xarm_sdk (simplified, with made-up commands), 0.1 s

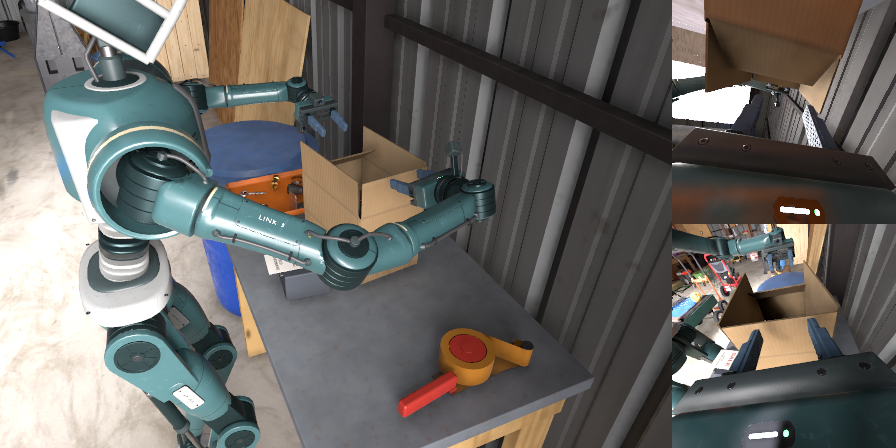R 568 -113 1070, -14 96 -25, 99 16 5, 63. L 524 218 1065, 14 -97 -21, 99 14 0, 57. Base. Camera 56 -945 1609, 31 77 -56, 92 -38 -1
right.set_servo_cartesian([567.6, -113.2, 1069.7, 169.5, -75.1, 109.3])
right.set_gripper_position(485)
left.set_servo_cartesian([523.6, 217.7, 1064.5, 178.7, 77.7, 96.9])
left.set_gripper_position(439)
base.move(0.0, 0.0, 0.0)

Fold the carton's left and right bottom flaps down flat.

right.set_servo_cartesian([561.4, -106.2, 1114.3, 150.1, -57.5, 132.9])
right.set_gripper_position(795)
left.set_servo_cartesian([523.7, 219.8, 1067.0, 179.4, 75.6, 97.5])
left.set_gripper_position(232)
base.move(0.1, 0.0, 0.0)
